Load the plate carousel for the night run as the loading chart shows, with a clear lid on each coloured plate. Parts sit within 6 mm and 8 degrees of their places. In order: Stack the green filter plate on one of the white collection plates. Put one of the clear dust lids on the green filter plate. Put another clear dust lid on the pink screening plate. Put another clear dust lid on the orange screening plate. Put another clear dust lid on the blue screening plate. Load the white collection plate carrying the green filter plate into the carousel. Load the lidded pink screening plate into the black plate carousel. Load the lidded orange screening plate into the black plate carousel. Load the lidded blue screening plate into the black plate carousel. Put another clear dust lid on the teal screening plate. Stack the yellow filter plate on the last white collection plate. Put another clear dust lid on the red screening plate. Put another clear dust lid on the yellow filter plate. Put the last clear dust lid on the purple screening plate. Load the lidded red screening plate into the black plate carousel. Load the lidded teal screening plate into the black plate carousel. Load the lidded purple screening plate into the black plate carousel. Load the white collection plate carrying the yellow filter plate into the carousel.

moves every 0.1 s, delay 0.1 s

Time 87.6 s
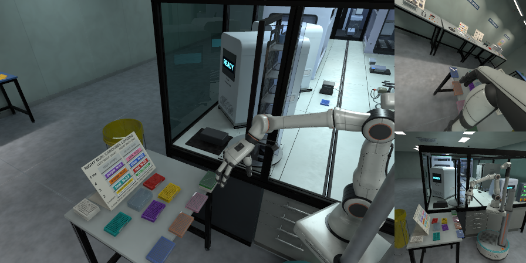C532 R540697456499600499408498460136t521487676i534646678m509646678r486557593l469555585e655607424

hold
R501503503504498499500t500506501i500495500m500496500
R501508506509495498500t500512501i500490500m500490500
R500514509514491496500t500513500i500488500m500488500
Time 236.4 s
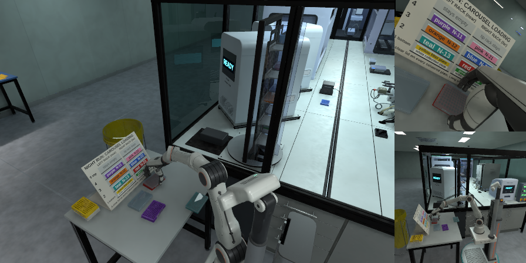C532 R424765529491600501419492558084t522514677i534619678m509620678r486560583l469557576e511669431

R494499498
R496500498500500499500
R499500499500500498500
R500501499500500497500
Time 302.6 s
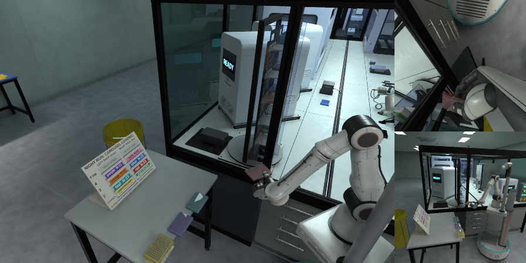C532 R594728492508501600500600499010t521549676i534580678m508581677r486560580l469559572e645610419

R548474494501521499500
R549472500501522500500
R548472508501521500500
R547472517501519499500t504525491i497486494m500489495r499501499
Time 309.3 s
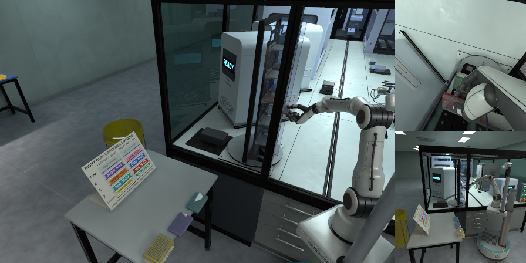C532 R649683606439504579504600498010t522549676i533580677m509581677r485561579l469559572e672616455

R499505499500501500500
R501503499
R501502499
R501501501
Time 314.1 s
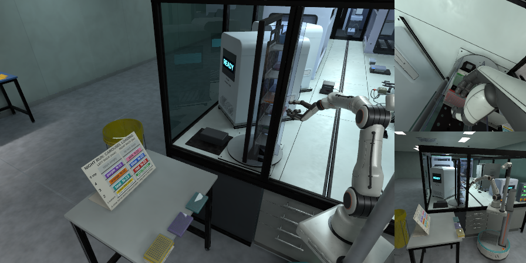C532 R654678607428501569500600499036t521537676i534595678m509595678r486557594l470555585e677619460

R495499501
R491499503
R490498505
R491498505
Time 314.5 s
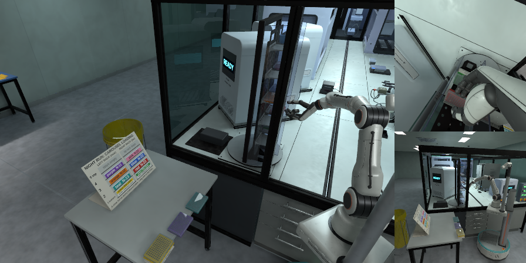C532 R651678609428500569500600500036t521537676i534595678m509595678r486557594l470555585e676620461

R492499503
R493499502
hold
R499499499
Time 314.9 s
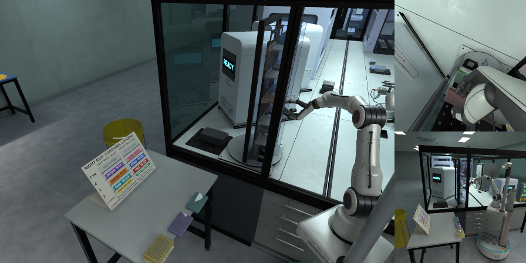C532 R648677610428501569500600500036t521537676i534595678m509595678r486557594l470555585e675620462

hold
hold
R500499499
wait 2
R509499493t500494500i500506500m500506500
R521499486t500493500i500507500m500507500
R534498478
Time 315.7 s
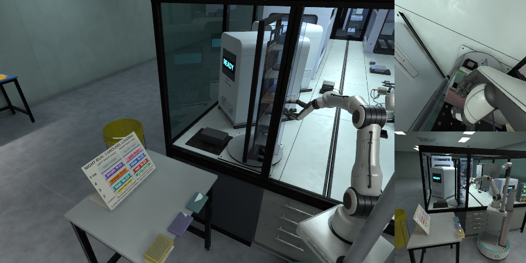C532 R650678609428501570500600500043t521534676i534598678m509598678r486557594l470555585e676619461

R541498472t500498500
R536501463499499500500
R524504455497498498500
R502507450495497497500
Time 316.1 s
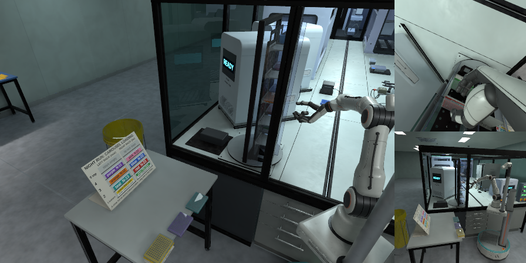C532 R667679593428503569501600498050t521531676i534602678m509602678r486557594l470555585e679615451

R482509448493497496500
R471512448493497496500
R469511448494496496500
R471512449494496496500
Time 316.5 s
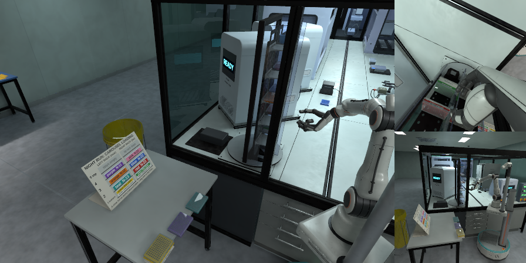C532 R659684573426511566506599490050t521531676i534602678m509602678r486557594l470555585e673609434

R472512449494497497500
R472512448494497497500
R471512448494496497500
R470513449494496497500
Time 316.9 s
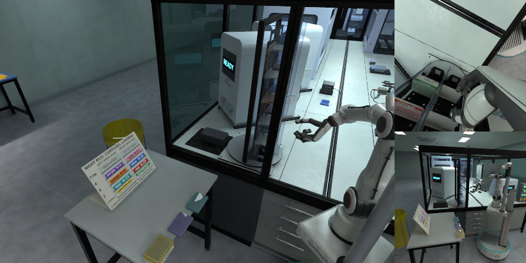C532 R646690547424521562512598482050t521531676i534602678m509602678r486557594l470555585e668607415

R469513450494496497500
R467513451493495497500
R466513454493495497500
R464514457493495497500
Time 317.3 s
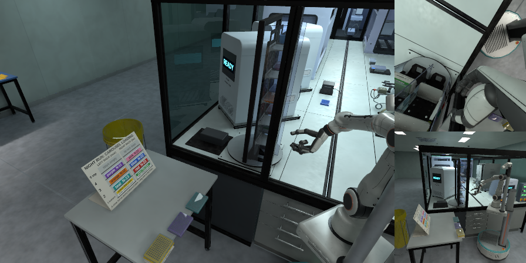C532 R634696528423529557517595475050t521531676i534602678m509602678r486557594l470555585e667608398

R460515459493495497500
R457516464493495498500
R453518469494495498500
R450520477496497499500
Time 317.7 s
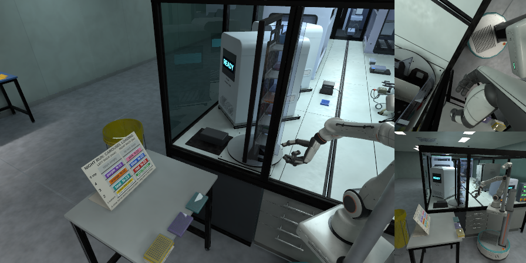C532 R616703511422537551522592468050t521531676i534602678m509602678r486557594l470555585e674610391

R447522484
R447523488499500502500
R446524491500500502500
R447524491501501502500
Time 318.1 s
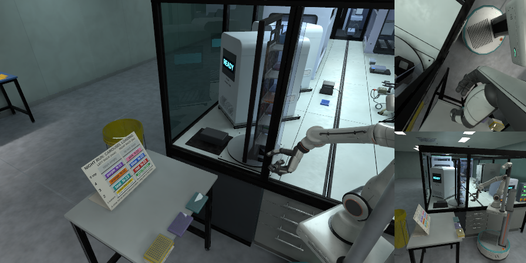C532 R593713504422537550522591466050t521531676i534602678m509602678r486557594l470555585e676608403

R447524490502502503500
R448525487503502504500
R450526484504503503500
R450528480505504503500
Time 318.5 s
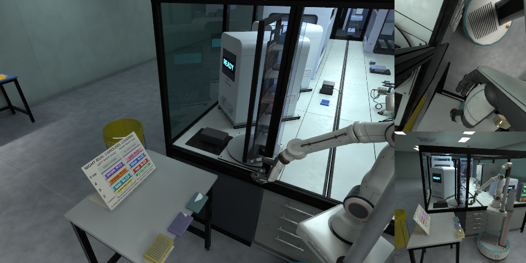C532 R566726499424531557516594470050t521531676i534602678m509602678r486557594l470555585e665607418

R450528478506504503500
R451527476507505503500
R451525475508505503500
R449525474509505503500
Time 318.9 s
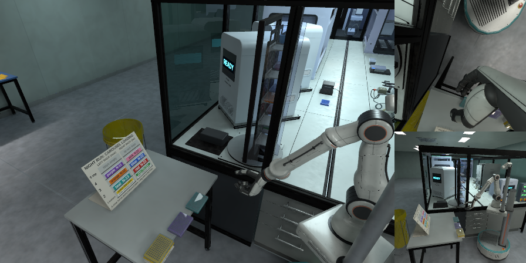C532 R548737492428523565510597478050t521531676i534602678m509602678r486557594l470555585e643611426

R449526475510506503500
R452526476510506504500
R456526477508505504500
R463525480506503503500
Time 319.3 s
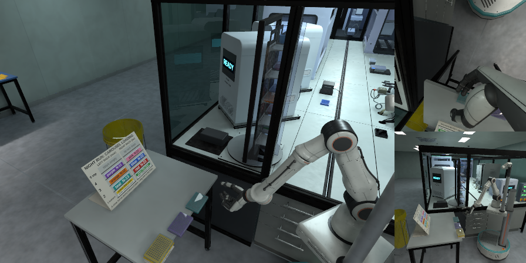C532 R526749482435509575504600492050t521531676i534602678m509602678r486557594l470555585e615625423

R470523484505502503500
R477521489504501502500
R482517494502501501500
R489512498501500501500
